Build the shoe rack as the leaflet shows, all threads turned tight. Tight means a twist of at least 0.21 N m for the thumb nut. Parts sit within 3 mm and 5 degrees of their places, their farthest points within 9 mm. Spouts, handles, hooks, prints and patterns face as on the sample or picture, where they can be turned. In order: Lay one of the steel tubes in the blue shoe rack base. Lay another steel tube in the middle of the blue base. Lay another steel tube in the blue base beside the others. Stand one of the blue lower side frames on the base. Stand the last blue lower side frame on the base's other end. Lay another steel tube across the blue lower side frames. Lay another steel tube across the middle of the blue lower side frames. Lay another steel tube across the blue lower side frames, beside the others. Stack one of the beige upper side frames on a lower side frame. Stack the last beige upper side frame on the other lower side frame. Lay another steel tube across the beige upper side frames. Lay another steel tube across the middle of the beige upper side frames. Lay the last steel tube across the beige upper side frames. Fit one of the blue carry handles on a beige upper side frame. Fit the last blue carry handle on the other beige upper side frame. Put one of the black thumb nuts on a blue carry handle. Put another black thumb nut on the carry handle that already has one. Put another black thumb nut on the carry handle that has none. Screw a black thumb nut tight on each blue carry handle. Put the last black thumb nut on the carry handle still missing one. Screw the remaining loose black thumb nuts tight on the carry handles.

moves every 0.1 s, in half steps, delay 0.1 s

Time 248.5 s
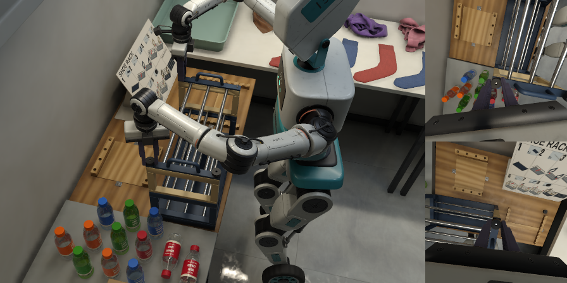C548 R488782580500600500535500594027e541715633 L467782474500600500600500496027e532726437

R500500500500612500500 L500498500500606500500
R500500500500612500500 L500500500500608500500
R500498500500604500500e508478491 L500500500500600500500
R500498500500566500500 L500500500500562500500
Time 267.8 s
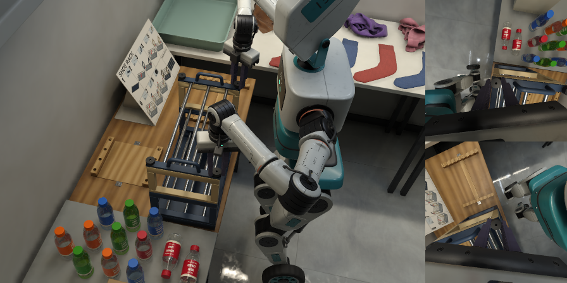C548 R541781569500600500570500429029e549715644 L520781463500600500401500512029e568726406

R500504500500606500500 L500500500500606500500
R500504500500610500500e516472497 L500500500500606500500
R500504500500610500500 L500500500500606500500
R500504500500610500500e519472494 L500500500500608500500
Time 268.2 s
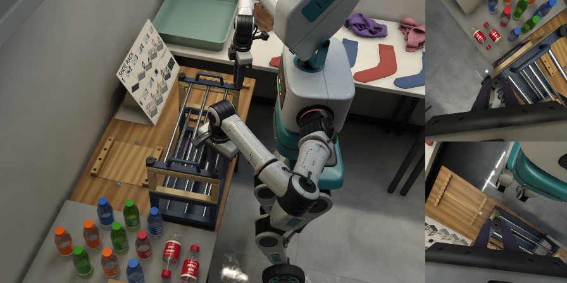C548 R541781569500600500500500400029e552709643 L520781463500600500440500580029e567727406

R500504500500610500500 L500500500500608500500
R500504500500610500500e520470493 L500500500500606500500e500500500
R500504500500610500500 L500500500500606500500
R500504500500612500500e520468490 L500500500500606500500
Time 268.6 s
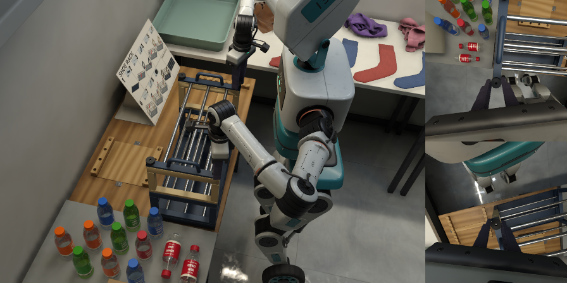C548 R541781569500600500427500432029e557703642 L520781463500600500516500599029e567728406

R500504500500612500500 L500500500500608500500
R500504500500610500500e523468487 L500500500500608500500
R500504500500610500500 L500500500500606500500
R500504500500610500500e527466482 L500500500500606500500
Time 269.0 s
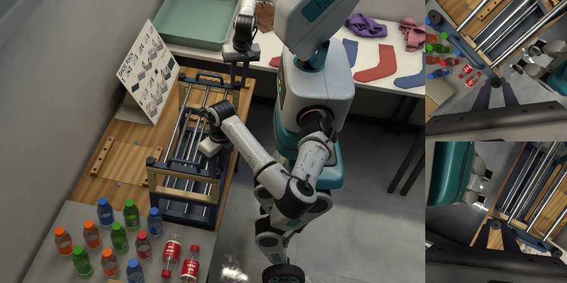C548 R541781569500600500400500508029e561696639 L520781463500600500583500556029e566730406

R500504500500610500500 L500500500500606500500e499500501
R500504500500610500500e519474486 L499500499500606500500
R500504500500610500500e509488492 L500500500499608501500
R501504501500610500500e503496497 L500500500499608501500
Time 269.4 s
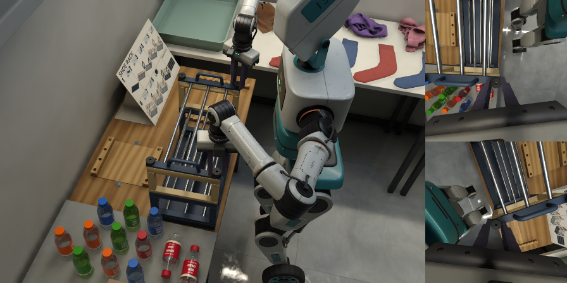C548 R541781569500600500438500578029e566691636 L520781463500600500598500480029e566730406

R501504501500612500500e499502501 L500500500500606500500
R500504500500612500500e499502501 L499500499500606500500
R500504500500610500500e500500500 L499500499500608500500
R501504501500610500500e501498499 L500500500500608500500
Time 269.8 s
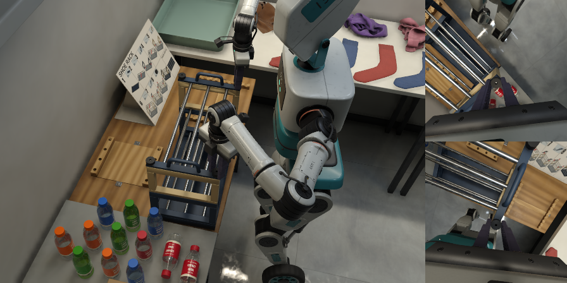C548 R541781569500600500515500599029e566691636 L520781463500600500553500415029e565731406

R501504501500610500500e499500501 L500500500499606501500
R500504500500610500500e499502501 L500500500499606501500
R500504500500610500500e504494496 L500500500500606500500
R500504500500604500510 L500500500500600500510
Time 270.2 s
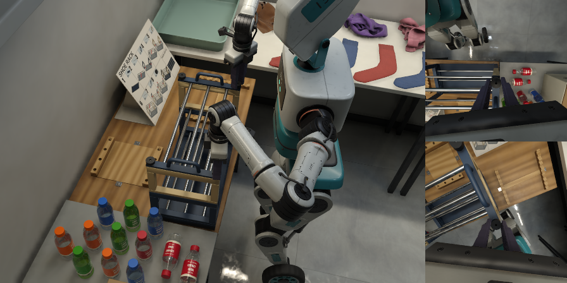C548 R541781569500600500588500547029e567690636 L520781463500600500466500406029e565732406

R500504500500566500509 L500500500500562500509
L500500500499522499500
hold
R500502500500494500500 L499500501500492500500
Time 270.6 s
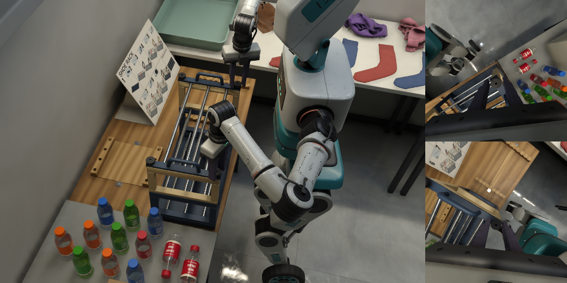C548 R541782569500600500598500520038e568688634 L520781463500600500441500419039e564733406

R501498499500458500500 L500500500501456501500
R501498499500418500500 L500502500500418500500
R500498500500400500500 L500502500500400500500e503494500
R499500501500396500500 L500500500500396500500
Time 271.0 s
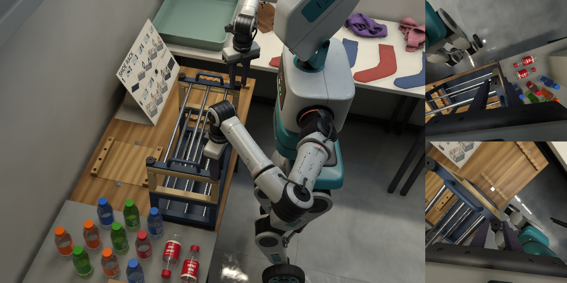C548 R541782569500600500582500558038e564693637 L520782463500600500479500402038e565732406

R500500500500396500500 L500500500500396500500
R500500500500396500500e478532514 L500500500500396500500
R500500500500396500500 L500500500500396500500e504488502
R500500500500396500500 L500500500500396500500
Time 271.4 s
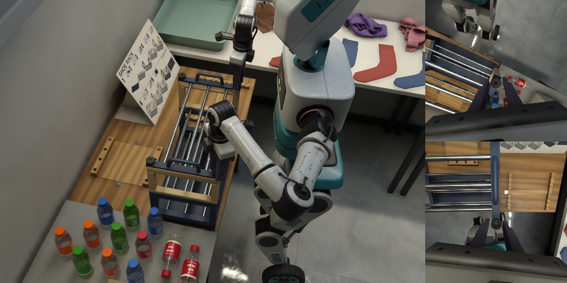C548 R541781569500600500507500600038e559700641 L520781463500600500562500422038e565731406

R500500500499396499500 L500500500500396500500
R500502500499398499500e484528509 L500500500500396500500
R499500499500398500500 L500500500500396500500
R500500500500396500500 L500500500500396500500
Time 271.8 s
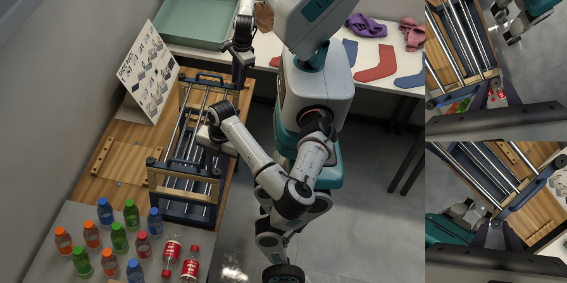C548 R541782569500600500442500582038e554706643 L520781463500600500598500479038e566730406

R500500500500396500500e484526506 L500500500500396500500e504492499
R500500500500396500500 L500500500500396500500
R500500500500396500500 L500500500500396500500
R500502500500396500500e486526505 L500502500500396500500
